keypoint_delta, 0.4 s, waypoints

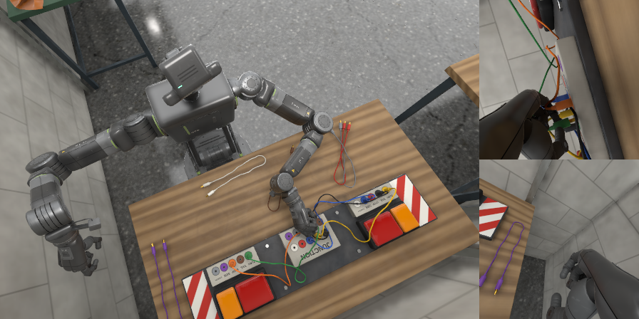R -479 740 -71, 0 100 0, 2 0 -100, 15, tips 17 26 107, 17 68 108, 6 43 74, -10 40 66, -22 39 59. L 264 879 15, 88 39 -28, 26 10 96, 0, tips 18 -36 106, 18 -58 108, 6 -45 63, -10 -44 56, -22 -42 51. Base. Camera 1781, -3 95 31, 100 4 0

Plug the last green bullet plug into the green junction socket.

R501500500500500504500500495t500499500i500500500m500500500r500501499l500500499 L503498502499498496501500505t505473479i507528478m500500499r500500500l500500500 B500500500
